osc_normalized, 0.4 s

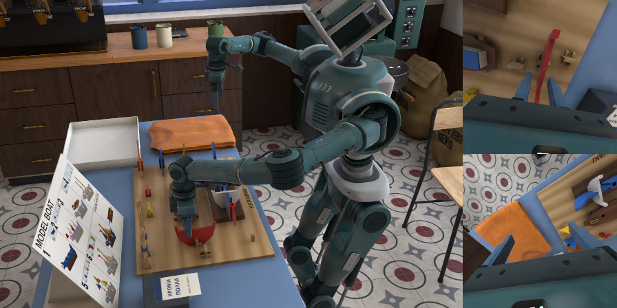R 400 -302 1115, 1 1 -100, 26 97 1, 110. L 562 213 934, -1 1 -100, -4 100 1, 32. Base. Camera 591 1295 1809, -13 -86 -50, -99 16 -1

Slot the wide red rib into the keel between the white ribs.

[0.000, 0.000, 0.000, 0.000, 0.000, 0.000, -1.00, 0.001, 0.001, -0.084, -0.008, -0.007, 0.007, 0.41, 0.000, 0.000, 0.000]
